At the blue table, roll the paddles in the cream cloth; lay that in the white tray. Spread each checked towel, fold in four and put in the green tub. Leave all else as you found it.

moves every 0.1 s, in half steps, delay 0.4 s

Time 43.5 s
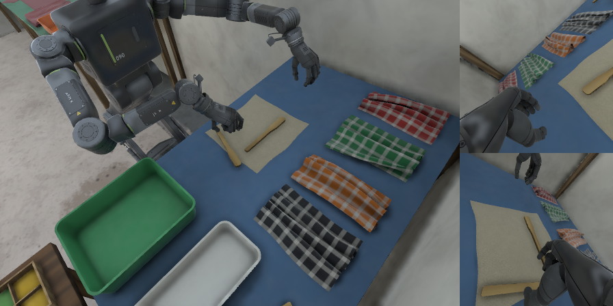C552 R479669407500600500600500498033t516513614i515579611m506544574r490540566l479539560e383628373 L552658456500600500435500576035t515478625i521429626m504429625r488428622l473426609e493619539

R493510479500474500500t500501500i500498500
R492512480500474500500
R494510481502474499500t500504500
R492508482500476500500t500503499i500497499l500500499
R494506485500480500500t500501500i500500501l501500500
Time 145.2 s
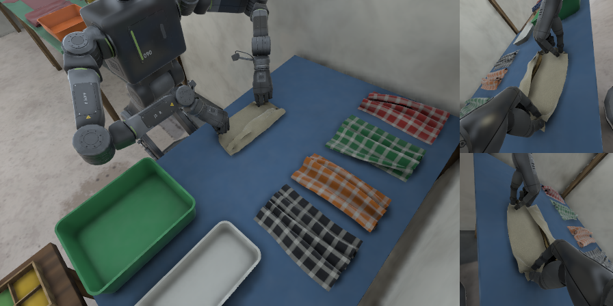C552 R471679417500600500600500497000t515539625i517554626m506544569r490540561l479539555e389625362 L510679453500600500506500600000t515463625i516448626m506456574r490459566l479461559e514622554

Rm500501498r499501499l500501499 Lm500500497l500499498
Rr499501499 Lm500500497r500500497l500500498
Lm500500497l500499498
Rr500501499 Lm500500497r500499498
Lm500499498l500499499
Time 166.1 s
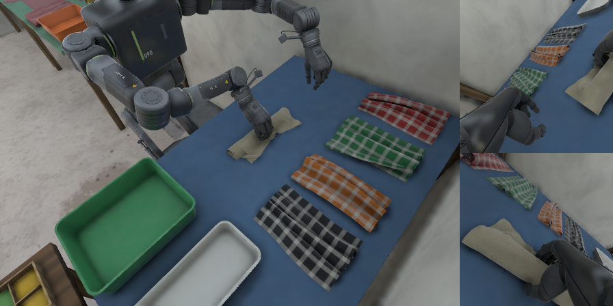C552 R509679414501600499567498426042t515517624i521575625m504575625r488578622l473589609e430615384 L560656447500600500460500592014t515474624i515433626m506457574r490459566l478461559e521614541

Rt500503500i500495500m500495500r500494500
Rt500504500i500495500m500494500r500494500
Rt500501500i500494500m500494500r500494499
Rt500501500i500493500m500493499r500493499
Ri500492500m500492499r500493499
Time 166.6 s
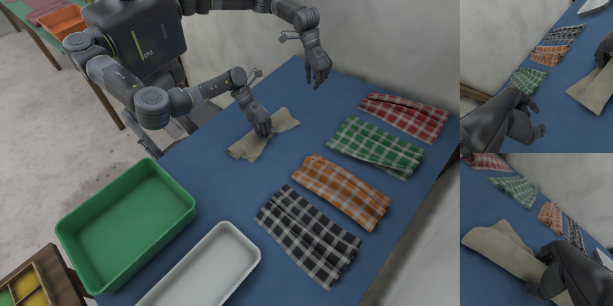C552 R509679414502600499567498426035t515519624i521568626m504569626r488569622l473591609e430615384 L560656447500600500460500592014t515474624i515433626m506457574r490459566l478461559e521614541

Rt500503500i500492499m500493499r500494500
Rt500503500i500491499m500493499r500494500
Ri500491499m500493499r500494499
Rt500504499i500496499m500493499r500493499
Rt500504500m500493499r500493499
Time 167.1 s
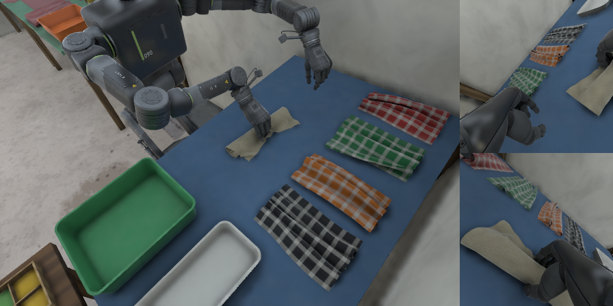C552 R509679414502600499567498426034t515513625i521562627m504562626r487562622l472591609e430615384 L560656447500600500460500592014t515474624i515433626m506457574r490459566l478461559e521614541

Rt500504500m500492499r500494499
Ri500497499m501497499r500493499
Rt500512499i499494498m501497497
Rt500519498i499491497m501495497l500499500
Rt500524497i499489496m500494497r501495498
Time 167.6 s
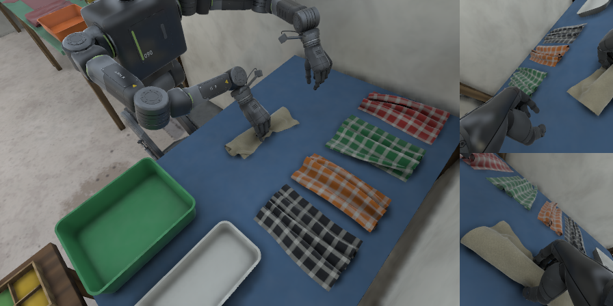C552 R509679414501600499567498426035t516507625i521558626m503556627r487555622l472591609e430615384 L560656447500600500460500592014t515474624i515433626m506457574r490459566l478461559e521614541

Rl501499500
Rt500524497i499488496l501498500
hold
Rt500524497m501493497
Rl500499500
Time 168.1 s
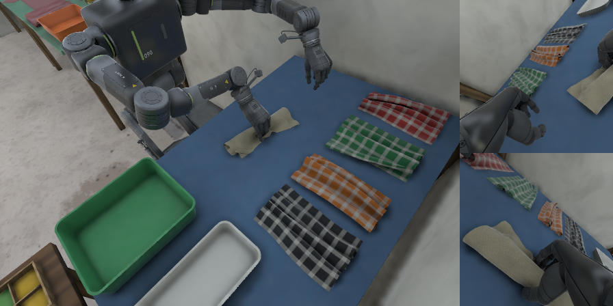C552 R509679414501600499567498426034t516508624i521557626m504556626r487554623l472589609e430615384 L560656447500600500460500592014t515474624i515433626m506457574r490459566l478461559e521614541

hold
Rl500499500
Rl500499500
Rl500499500
Rl500499500
Rl500499500
Rl500499500
Rt500525497l500499500
Rl500499500
Rl500499500
Rl500499500
Rl500499500
Rl500499500
R497498499l500499500
R497494499
R497490499l500499500
R497486499
R497482499l500499500
R498480501l501499500
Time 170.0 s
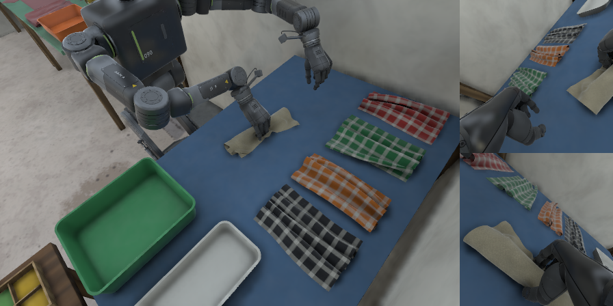C552 R509679414501600499567498426034t516508624i520557626m504556626r487554623l472582609e430615384 L560656447500600500460500592014t515474624i515433626m506457574r490459566l478461559e521614541

R498478501
R498476501l500499500
R497476499i500487496
R496476500l500499500
R496476500m500493497l500499500
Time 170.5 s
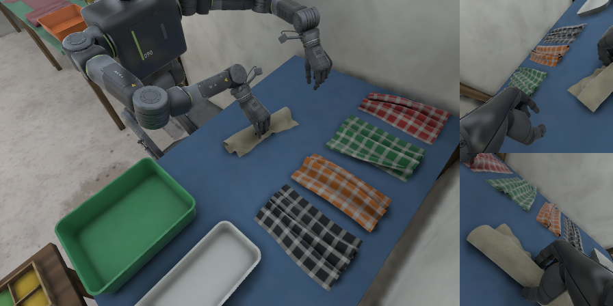C552 R509676414502600499567498426033t517508624i520557626m504556626r487553623l472581609e430613383 L560656447500600500460500592014t515474624i515433626m506457574r490459566l478461559e521614541

R498478501t499526497m500492497e504482500
R498480501i499487495l500499500
R498482501l500499500
R498484501
R497486499l500499500
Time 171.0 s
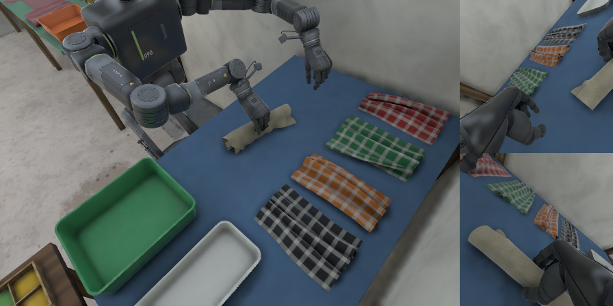C552 R509671414502600499567498426033t517508625i521557627m504555626r487553623l472579609e430611383 L560656447500600500460500592014t515474624i515433626m506457574r490459566l478461559e521614541

R498490501l500499500
R497492499l500498500
hold
hold
Rl501498500
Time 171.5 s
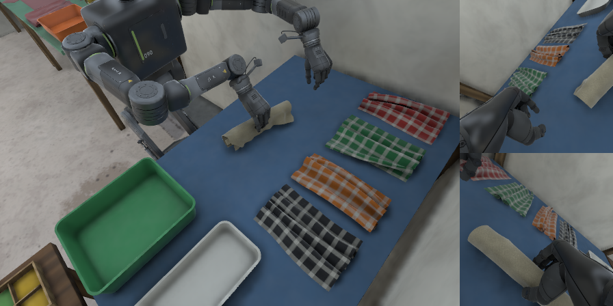C552 R509667414502600499567498426033t517507625i521556626m503555626r487553622l472578609e431608382 L560656447500600500460500592014t515474624i515433626m506457574r490459566l478461559e521614541

Rm501492497
hold
Rt499527497l500499500
Ri499487495
R496494500
R497490499l500499500
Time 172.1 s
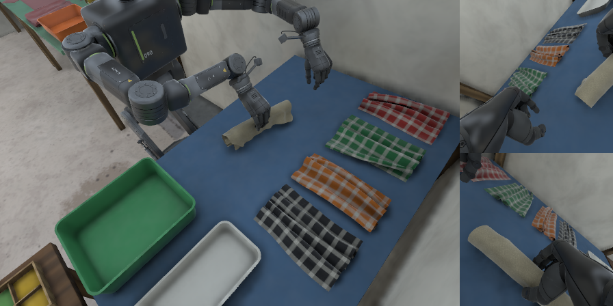C552 R509667414502600499567498426033t517507625i521556626m504555626r487553622l473575609e431608382 L560656447500600500460500592014t515474624i515433626m506457574r490459566l478461559e521614541

R496482495
R497476493l500499500
R495470489500498500500l500499500
R497468486
R496470484l500499500
R496476484500498500500
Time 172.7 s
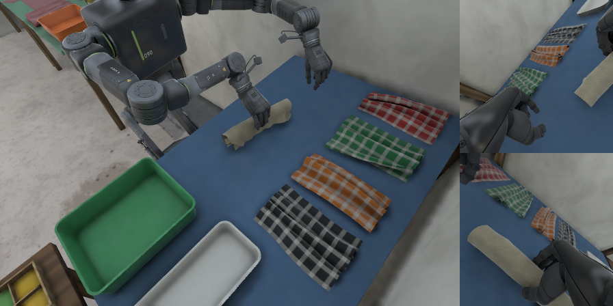C552 R509664413502600499567498426033t517507625i522556626m504555627r487553622l472573609e430607382 L560656447500600500460500592014t515474624i515433626m506457574r490459566l478461559e521614541

R493484483
R492490480l500499500
R489494474500498500500
R487494469
R484496461500498500500l501499500e477492477
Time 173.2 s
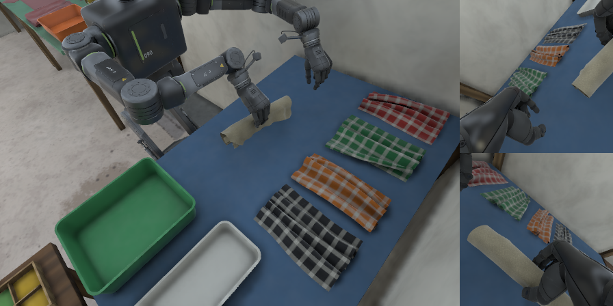C552 R508659410501600499569498427033t517507625i522556626m504555627r487553622l472573609e428604379 L560656447500600500460500592014t515474624i515433626m506457574r490459566l478461559e521614541

R482496456500498500500e471490473
R477496449
R473496446500498500500
R472496442t500528496
R470496437500496500500
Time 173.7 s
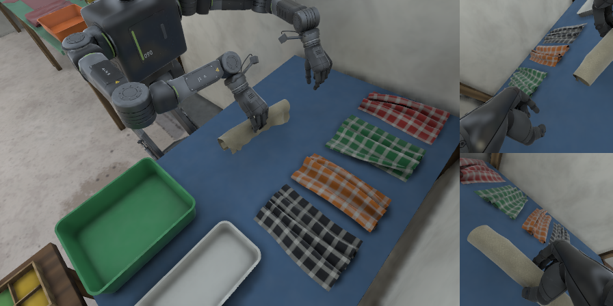C552 R506658402501600499570498428033t517507625i522556626m504555626r487552622l472572609e423603374 L560656447500600500460500592014t515474624i515433626m506457574r490459566l478461559e521614541

R468496433
R467496431500496500500e445490466
R466496428i499486495e444490469
R463496422500498500500e440490471
R462496423500496500500
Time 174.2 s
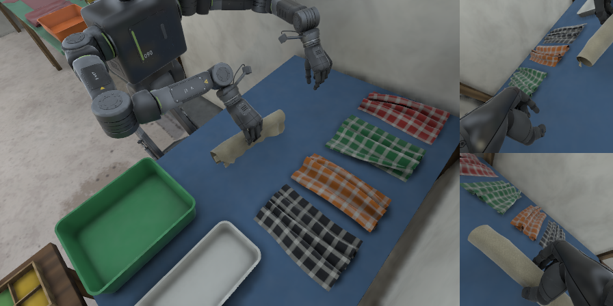C552 R499658387501600498571498430033t517507625i522556626m504555627r487552622l472572609e411603366 L560656447500600500460500592014t515474624i515433626m506457574r490459566l478461559e521614541

R461496421
R461496421500496500500
R460496419
R460496419500498500500e441494483
R461496421500498500500e449492486
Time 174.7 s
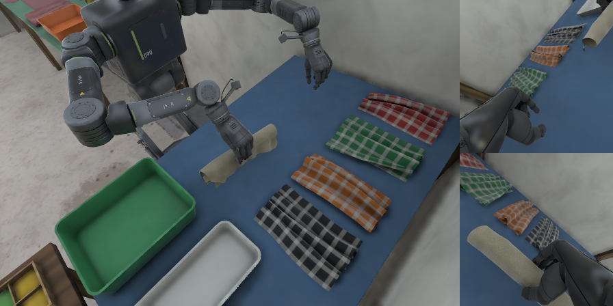C552 R491658369501600498573498432033t517507625i522556626m504554627r487552622l472572609e397601359 L560656447500600500460500592014t515474624i515433626m506457574r490459566l478461559e521613541

R461496421500496500500e452494489
R462496423e453496491
R462496425e458496493
R463498427500498500500e464498496
R466496428e464498497
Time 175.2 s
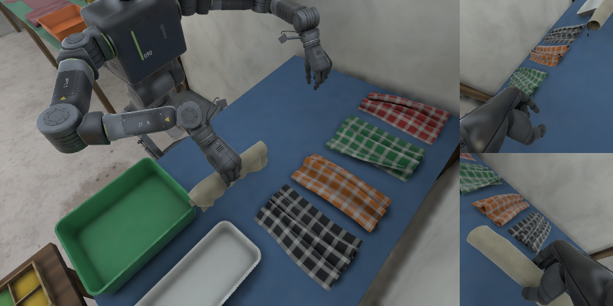C552 R481658350501600499575498434033t517507625i522556626m504554627r487552622l472572609e384600355 L560656447500600500460500592014t515474624i515433626m506457574r490459566l478461559e521614541

R465496430499496498500e471498497
R467498436
R468498439500498500500
R473496444500498500500
R475496450
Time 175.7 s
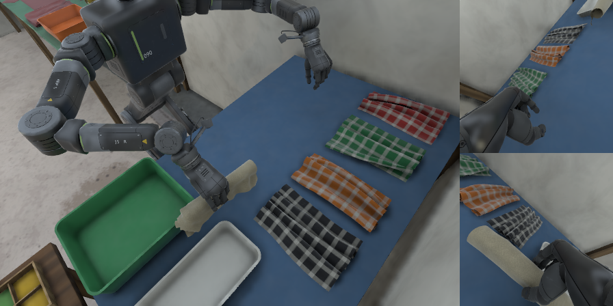C552 R473657332501600499576498435033t517507625i522556626m504554627r487552622l472572609e375600354 L560656447500600500460500592014t515474624i515433626m506457574r490459566l478461559e521614541

R476496453
R479496459
R482496466500498500500
R484496472
R487498479
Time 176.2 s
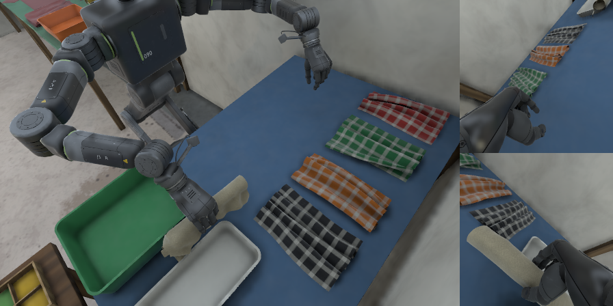C552 R466658318502600499577498437033t517507625i522556626m504554627r487552622l472572609e370600354 L560656447500600500460500592014t515474624i515433626m506457574r490459566l478461559e521614541

R490498487
hold
R497496499
hold
hold
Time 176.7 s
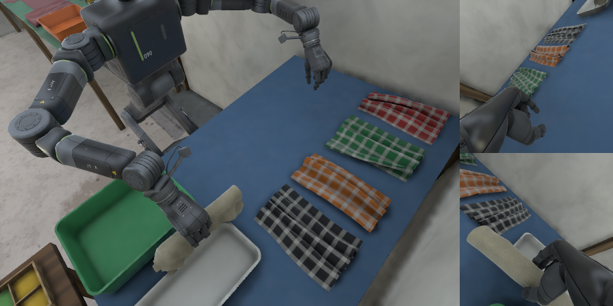C552 R463658311502600499578498437033t517507625i522556626m504554627r487552622l472572609e369601354 L560656447500600500460500592014t515474624i515433626m506457574r490459566l478461559e521614541

hold
B501499500
B504491500
B510477500
B517462500
B522452500
B524449500
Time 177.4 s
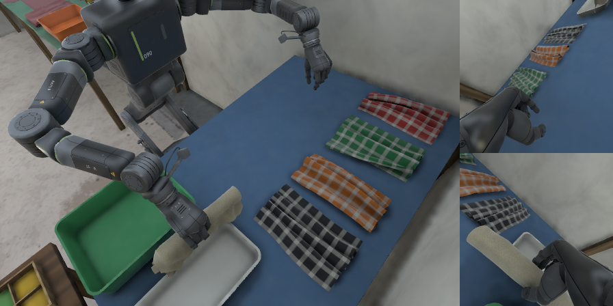C552 R463657311501600498578498437033t517507625i522556626m504554627r487552622l472572609e369601353 L560656447500600500460500592014t515474624i515433626m506457574r490459566l478461559e521614540

B523451500
B519460500
B513473500
hold
hold
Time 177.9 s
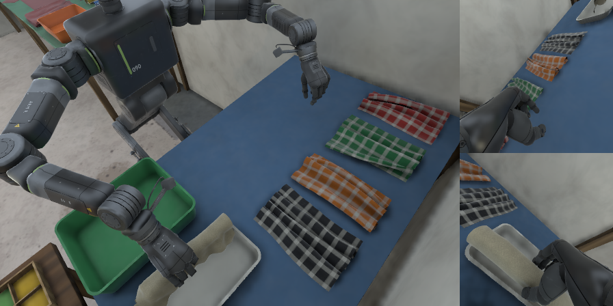C552 R455658285502600499578498437033t517507625i522556626m504554627r487552622l472572609e362601329 L552656420501600500461500592014t515474624i515433626m506457574r490459566l478461559e514614516

hold
B501499500
hold
hold
hold
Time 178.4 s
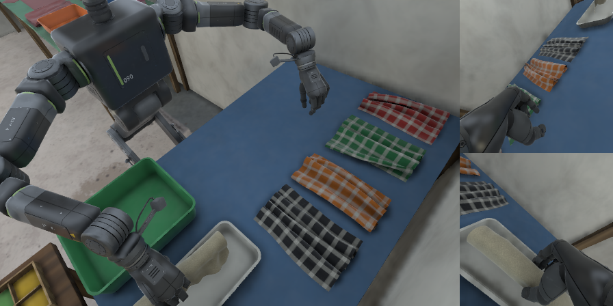C552 R453657280502600498578498437033t517507625i522556626m504554627r487552622l472572609e359600322 L551656416500600500460500592014t515474624i515433626m506457574r490459566l478461559e511614510

hold
hold
hold
hold
hold
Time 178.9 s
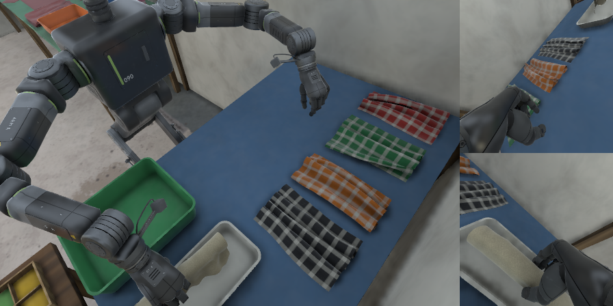C552 R453658278502600499578498437033t517507625i522556626m504554627r487552622l472572609e359601321 L550656414500600500460500592014t515474624i515433626m506457574r490459566l478461559e511614508

hold
hold
R499500503
R499506503
R499516503
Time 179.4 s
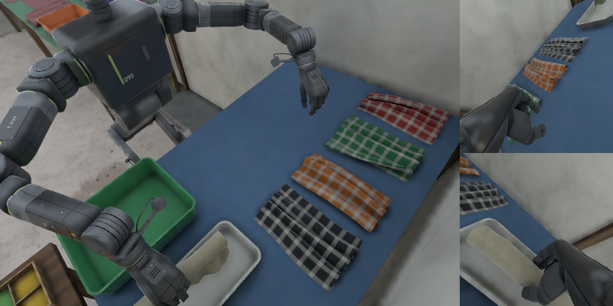C552 R453658278502600499578498437033t517507625i522556626m504554627r487552622l472572609e360601321 L551656414500600500460500592014t515474624i515433626m506457574r490459566l478461559e511614508

R500522504
R500528504
R500530506
R500532506
R500532504
R499528503
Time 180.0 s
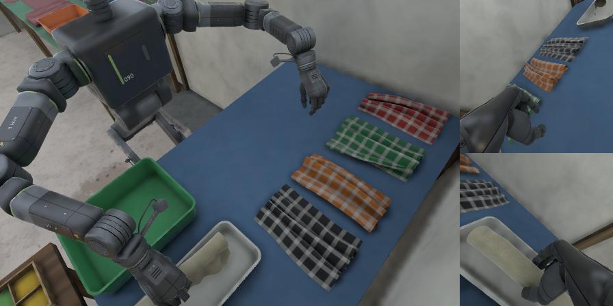C552 R453661279501600499578498437033t517507625i522556626m504554627r487552622l472572609e360603321 L551656414500600500460500592014t515474624i515433626m506457574r490459566l478461559e511614508

R499522503500498500500
R501516502
R502514499
R505510496
R508508494
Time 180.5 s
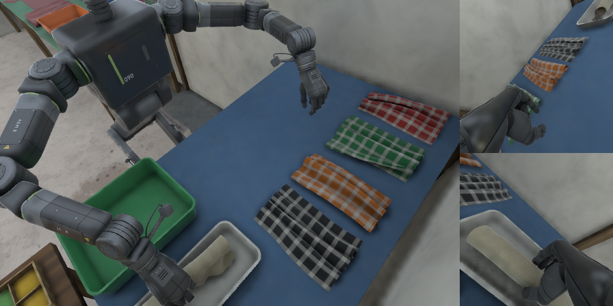C552 R454669279501600499578498437033t517507625i522556626m504554627r487552622l472572609e361606322 L551656414500600500460500592014t515474624i515433626m506457574r490459566l478461559e511614508

R510506492
R509506490
R507504491
R508504492
R508504492
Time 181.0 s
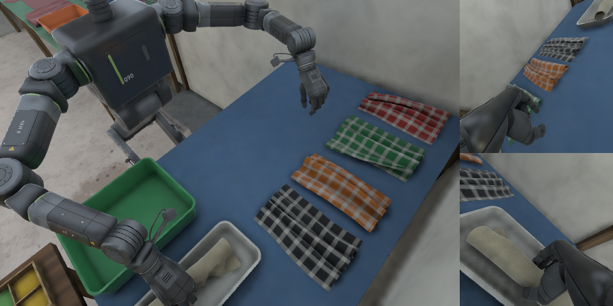C552 R455673278501600499579498438033t517507625i522556626m504554627r487552622l472572609e364608322 L551656414500600500460500592014t515474624i515433626m506457574r490459566l478461559e511614508

R508504494
R508502494
R506502493
R506502493
R506502493
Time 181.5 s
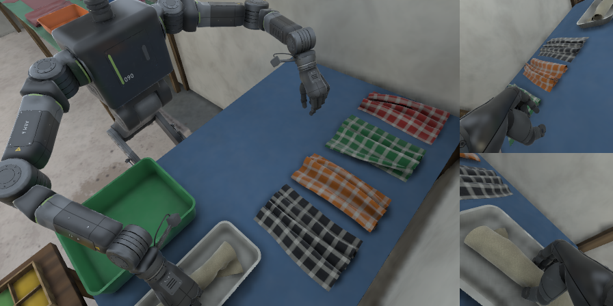C552 R457675276501600499579498438033t517507625i522556626m504554627r487552622l472572609e367609322 L551656414500600500460500592014t515474624i515433626m506457574r490459566l478461559e511614508

R507502495
R502502495
R501500497
R501498497
hold
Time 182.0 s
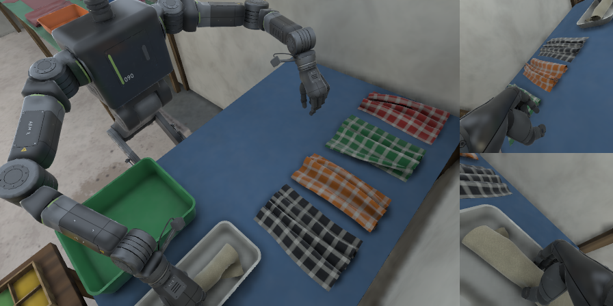C552 R459676274502600499578498438033t517507625i522556626m504554627r487552622l472572609e371610323 L551656414500600500460500592014t515474624i515433626m506457574r490459566l478461559e511614508

hold
hold
hold
R498500501
R498502501
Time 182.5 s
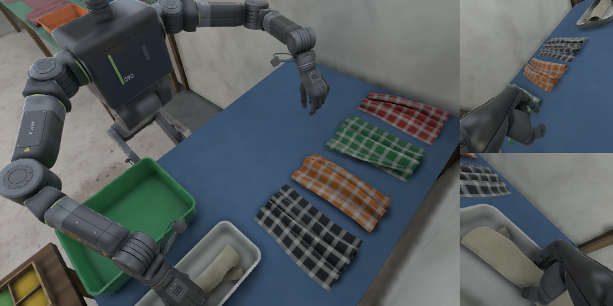C552 R460677273501600499578498438033t517507625i522556626m504554627r487552622l472572609e372610323 L551656414500600500460500592014t515474624i515433626m506457574r490459566l478461559e511614508

R499504503
R499504503
hold
Rm501491496
Rt500522497i498488496m500494498
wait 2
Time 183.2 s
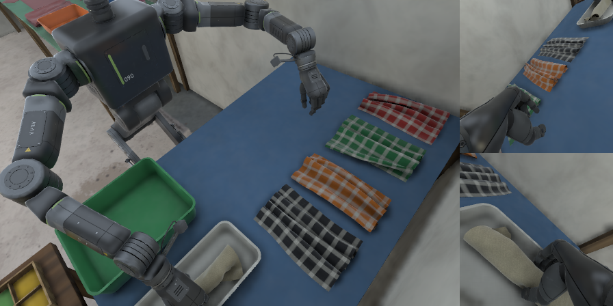C552 R460678273502600498578498438022t516515624i522553625m504551625r487551622l473571609e372611323 L551656414500600500460500592014t515474624i515433626m506457574r490459566l478461559e511614508

Rt501523496i498487496m501494498
R498498501r501498499
R494498502t500516498i500499499m500505500r500507501l500503500
R493500505t500504500i501519502m500522502r499521501l500508500
R492498506t500497500i501527500m500530500r500525501l500509500
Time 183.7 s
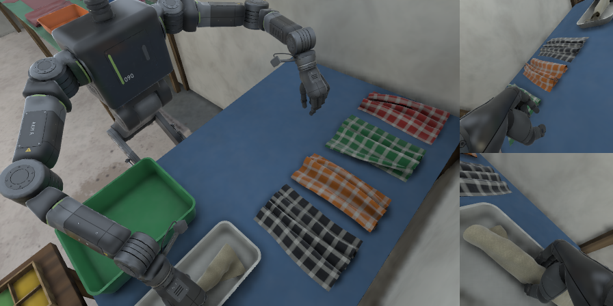C552 R460678273501600499578498438020t515515624i521552626m504549625r487551622l473571609e372611323 L551656414500600500460500592014t515474624i515433626m506457574r490459566l478461559e511614508

R493498505t500492500i500525498m501521499r499523500l500507500e495492498
R492496506t500493500i500516498m500513499r501512499l500505500
R492496506t500497500i500506499r500505499
R492496506i500501500m500504500
R493498505
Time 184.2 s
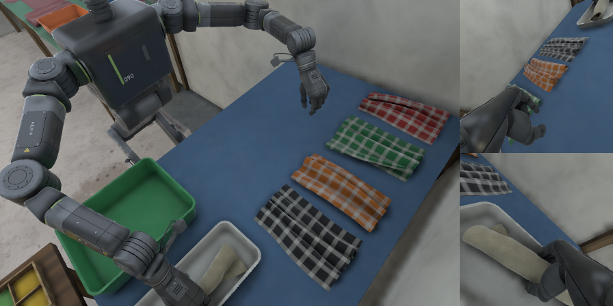C552 R459678274501600499579498438046t515515624i521576626m504576626r487576623l472581609e370611323 L551656414500600500460500592014t515474624i515433626m506457574r490459566l478461559e511614508

R495498504
hold
Rm500499500
hold
hold
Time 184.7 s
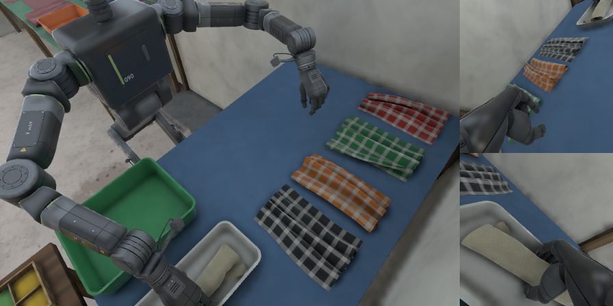C552 R458678275501600499578498438055t515512624i521582625m504582626r487581622l472583609e369610323 L551656414500600500460500592014t515474624i515433626m506457574r490459566l478461559e511614508

R498494501t500497500i500503500m500503500r500504500l500504500
R498490501t500494500i500506500m500506500r500506500l500506500
R498484501t500495500
R499478503
R499472503
R498470501
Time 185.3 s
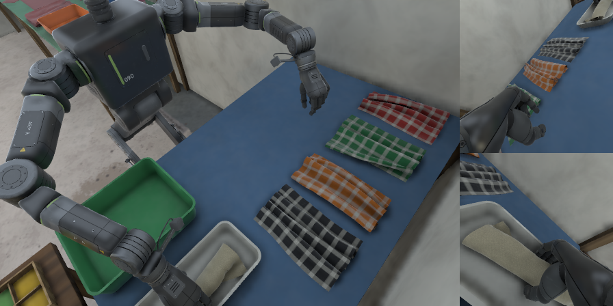C552 R458677275501600499578498438060t515509624i521585625m504584626r487585622l472588609e368609323 L551656414500600500460500592014t515474624i515433626m506457574r490459566l478461559e511614508

R498468501
R498468501
R498468501
R499472503
R505474511500498500500
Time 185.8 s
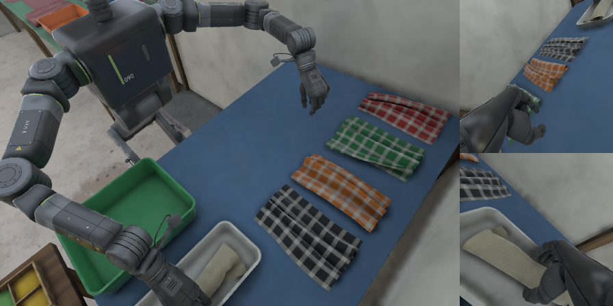C552 R457672275501600499578498438066t515507624i521587625m504587626r487587622l472589609e367607322 L551656414500600500460500592014t515474624i515433626m506457574r490459566l478461559e511614508

R511476521500494500500
R522474537500488500500
R531474550500482500500
R540476566501476502500e518486501
R543476573501474502500
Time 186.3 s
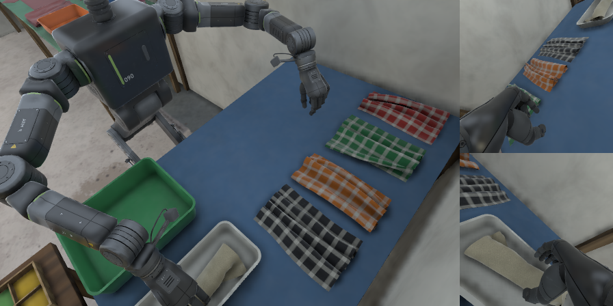C552 R459665277501600499579498439066t515507624i521587625m504587626r487587622l472589609e366605322 L551656414500600500460500592014t515474624i515433626m506457574r490459566l478461559e511614508

R547476578501472502500
R544478575501474502500
R542480569500476500500
R536484561502478499500
R528488547502484499500
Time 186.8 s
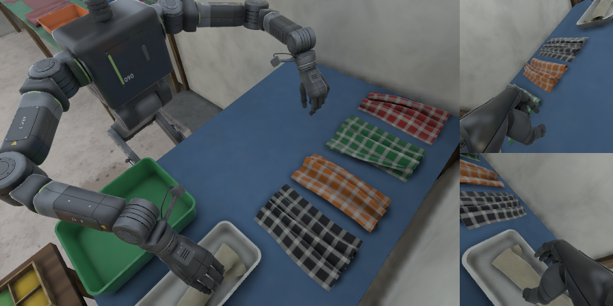C552 R468660292500600499589499455066t515507624i521587625m504587626r487587622l472589609e370602322 L551656414500600500460500592014t515474624i515433626m506457574r490459566l478461559e511614508

R517492532501490502500
R507494517500494500500
R500496506
hold
hold
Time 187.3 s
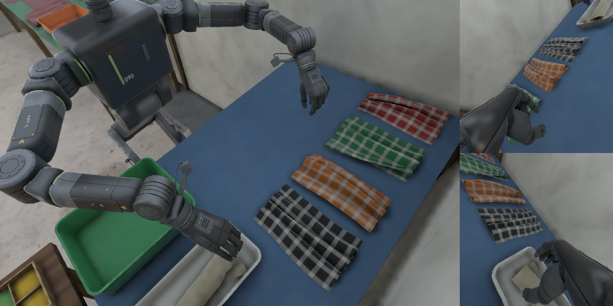C552 R477657305500600500595500470066t515507624i521587625m504587626r487587622l472589609e376602323 L551656414500600500460500592014t515474624i515433626m506457574r490459566l478461559e511614508

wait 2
Rt500499500m500499500
Rt500495500i498505501m500488496r500494499l501499500
Rt500489500i496512500m500469482r501472489l503481501
Rt500485499i495515499m501463464r502455466l506456488
Rt500487498i496512498m502473461r503464451l506453464
Rm502488473r502484462l503474452
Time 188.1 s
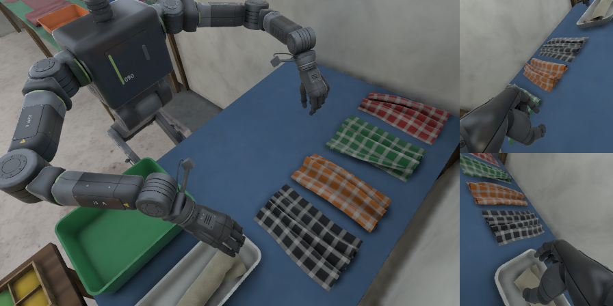C552 R477657306500600500596500471066t515506624i521588625m504586625r487587622l472589609e376602323 L551656414500600500460500592014t515474624i515433626m506457574r490459566l478461559e511614508

Rr501498483l500496467
Rm500499494l500503486
Rm500500495r500500496l500501496
hold
Rr500500498l500500499 B501500500
